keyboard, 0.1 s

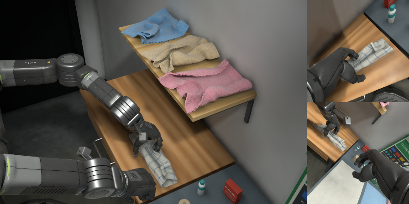R -50 803 496, 0 100 0, 80 0 60, 20, tips 15 29 124, 24 64 125, 6 65 125, -10 40 66, -21 39 60. L -33 938 760, -20 97 -10, -87 -23 -44, 57, tips 15 -11 124, 24 -83 125, 6 -83 126, -10 -41 66, -21 -39 60. Base. Camera 1771, 0 68 73, 100 1 0

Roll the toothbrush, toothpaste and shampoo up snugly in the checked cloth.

L> d1 w1 j1 x9 thumb 0 -1 0
